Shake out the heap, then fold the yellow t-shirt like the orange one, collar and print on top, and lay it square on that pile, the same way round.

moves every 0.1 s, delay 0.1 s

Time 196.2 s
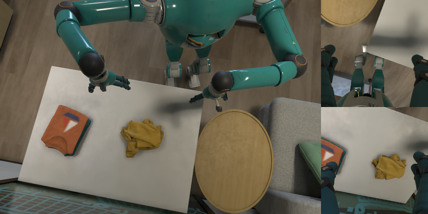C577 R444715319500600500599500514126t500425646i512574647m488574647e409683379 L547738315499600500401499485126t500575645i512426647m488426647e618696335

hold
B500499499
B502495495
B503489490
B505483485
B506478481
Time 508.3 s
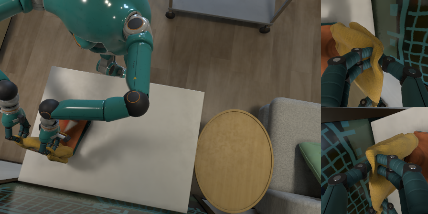C577 R350734272483575437529565570002t500490646i512509645m488509647e311679366 L381732259467575443471435430002t500511645i512491645m488492646e474685296

R504502509 L504502509
R504503509 L504502509500500501500
R503503508 L504502509499500501500
R503503507499500500500 L503503507
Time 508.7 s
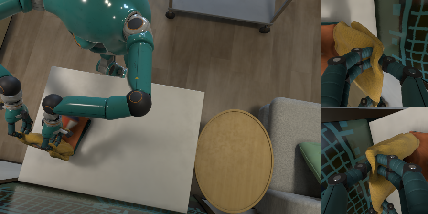C577 R351735276483575436529566569002t500490646i512509645m488509647e310678367 L382733263467575442472434431002t500511645i512491645m488492646e476684297

R503503506 L502503506
R502502505 L501502504
R501501503 L501501503
hold
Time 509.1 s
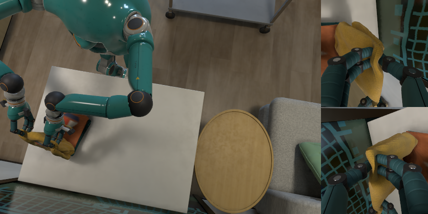C577 R352736279483574435529567569002t500490646i512509645m488509647e309679368 L383734266467574442472433431002t500511645i512491645m488492646e477685297

hold
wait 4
L499500500
hold
hold
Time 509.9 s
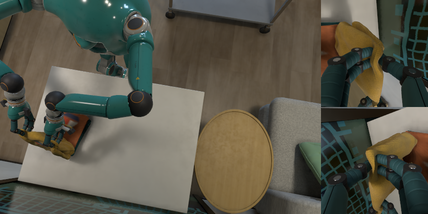C577 R352736279483574435529567569002t500490646i512509645m488509647e309679368 L383734266467574442472433431002t500511645i512491645m488492646e477685297

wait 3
R500499499 L500498500
R499497499 L500497499
R499494498 L499495497
R498493497e502494501 L498493496
R498491495501500500500 L497492495
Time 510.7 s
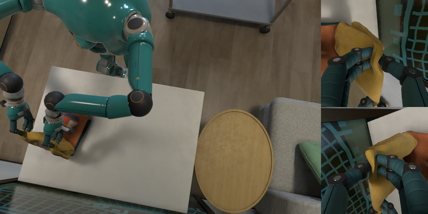C577 R352735278483574435529567569002t500490646i512509645m488509647e309678368 L383733265467574442472433431002t500511645i512491645m488492646e477684297

R498491493 L497492494501501500500
R497493493 L497494493
R496494492 L497494492
R496495491 L496496491500500499500
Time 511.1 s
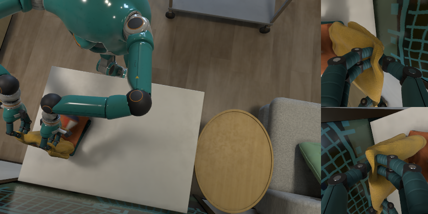C577 R351731276483575436529566570002t500490646i512509645m488509647e311676367 L382730263466575443471434430002t500511645i512491645m488492646e476683297

R496497490501500499500 L496497490
R496497490 L496497489
R495497489 L496497488501500500500
R495497489 L496498489
